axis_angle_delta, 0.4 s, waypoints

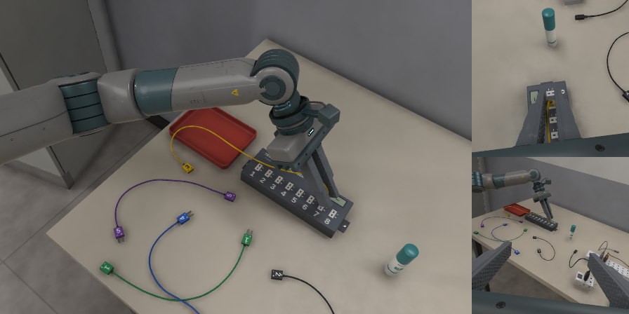R 578 -104 298, 21 90 -38, 98 -22 4, 128. L 706 449 75, 45 -37 -81, -63 -77 0, 15. Camera 487 80 723, 6 58 -81, 100 -4 5

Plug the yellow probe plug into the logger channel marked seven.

right position: 0.0 0.0 0.0; rotation: 0.46 -0.89 0.02 0.1
left position: -0.1 0.0 -0.7; gripper: 0.0
